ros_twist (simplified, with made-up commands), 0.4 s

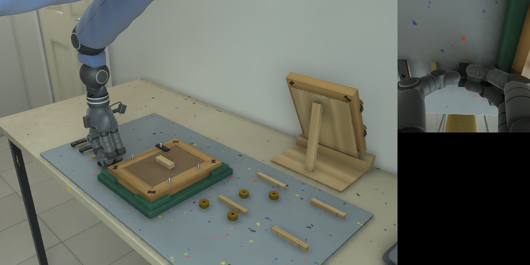R 648 19 22, 0 0 -100, -1 -100 0, 8, tips 0 -18 160, 15 13 161, -15 13 161. Base. Camera 154 -921 614, 61 66 -44, 73 -68 -1

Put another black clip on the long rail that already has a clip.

twist: {linear: {x: 0.000, y: 0.000, z: 0.000}, angular: {x: 0.00, y: 0.00, z: 0.00}}
gripper: {position: 0.000}
thumb: {thumb_x: 0.000, thumb_y: 0.006, thumb_z: -0.007}
index: {index_x: 0.000, index_y: -0.003, index_z: -0.001}
middle: {middle_x: 0.000, middle_y: -0.004, middle_z: -0.005}
cmd_vel: {linear: {x: 0.000, y: 0.000}, angular: {z: 0.000}}
